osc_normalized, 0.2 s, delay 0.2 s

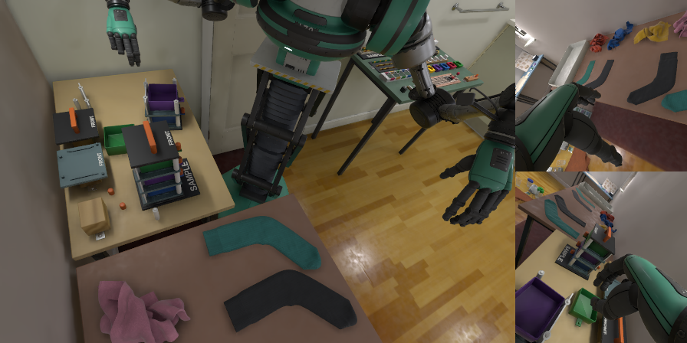R 192 -476 1066, 17 12 -98, 77 61 21, 17, tips 15 31 124, 24 63 126, 6 63 125, -10 40 66, -21 39 60. L 380 430 1175, 0 0 -100, -100 0 0, 96, tips 15 12 123, 21 -106 124, 4 -106 126, -13 -107 122, -28 -104 102. Base. Camera 825 50 1599, -60 -5 -80, -32 93 18

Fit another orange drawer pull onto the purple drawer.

[0.267, -0.058, 0.072, -0.033, 0.011, 0.142, 0.64, 0.000, 0.000, 0.000, 0.000, 0.000, 0.000, 0.000, 0.000, 0.000, 0.000, 0.000, 0.000, 0.000, 0.000, 0.000, 0.000, 0.000, 0.000, 0.000, 0.000, 0.000, -1.00, 0.000, 0.000, 0.000, 0.000, 0.000, 0.000, 0.000, 0.000, 0.000, 0.000, 0.000, 0.000, 0.000, 0.000, 0.000, 0.000, 0.000, 0.000]
